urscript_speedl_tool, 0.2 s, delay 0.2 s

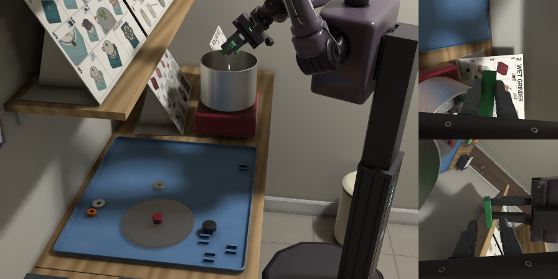R 100 634 1679, -45 8 -89, 61 -70 -38, 30. L 63 631 1598, -72 69 8, -65 -71 26, 19. Base. Camera 1008, 0 52 85, 100 -1 0

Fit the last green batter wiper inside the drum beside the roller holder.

speedl(in_tool([-0.002, 0.003, 0.013, 0.00, 0.00, 0.00]), a=5) # right
rq_move(185) # right
speedl(in_tool([0.000, 0.000, 0.000, 0.00, 0.00, 0.00]), a=5) # left
rq_move(255) # left
set_base([0.000, 0.000, 0.00])
